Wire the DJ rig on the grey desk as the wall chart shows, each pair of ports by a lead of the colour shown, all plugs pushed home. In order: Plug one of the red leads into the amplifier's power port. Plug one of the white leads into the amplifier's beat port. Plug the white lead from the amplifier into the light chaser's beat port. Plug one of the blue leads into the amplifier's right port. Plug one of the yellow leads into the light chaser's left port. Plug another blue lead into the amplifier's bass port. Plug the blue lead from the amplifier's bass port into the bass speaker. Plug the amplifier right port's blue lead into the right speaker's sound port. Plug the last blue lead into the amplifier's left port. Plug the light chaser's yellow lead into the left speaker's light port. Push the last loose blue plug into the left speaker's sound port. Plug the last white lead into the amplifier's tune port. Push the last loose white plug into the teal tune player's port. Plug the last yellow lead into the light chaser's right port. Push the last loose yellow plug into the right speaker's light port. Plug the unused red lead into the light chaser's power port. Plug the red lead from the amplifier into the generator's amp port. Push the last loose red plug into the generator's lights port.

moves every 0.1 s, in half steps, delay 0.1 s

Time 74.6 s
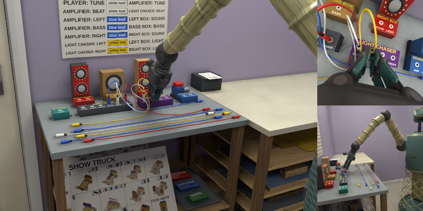C520 R499614590480588544591500542010e569486492

R500498500
R500496500
hold
hold
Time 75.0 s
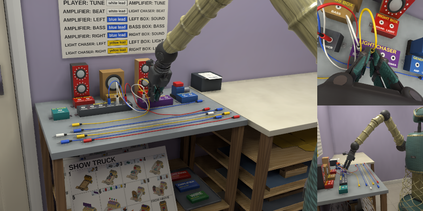C520 R499614590481589542591500542010e570486494

R502496500500500500513
hold
hold
hold
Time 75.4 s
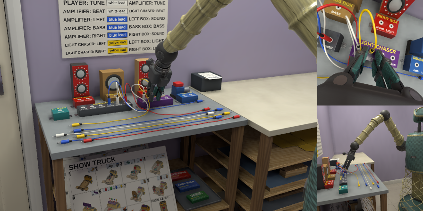C520 R499613590481589541591500543024e570486494

R501490494
R506472487
R510450476498504502500
R515434467492508503500
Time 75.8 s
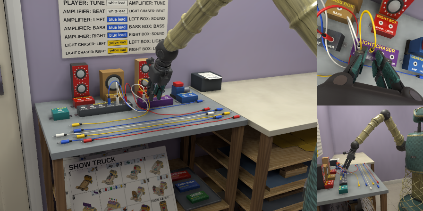C520 R499611589481589542591500543024e571484492

R512428465483512507500
R509430468475518508500
R503436469471520509510e560472516
R494440466471522509500e554478519
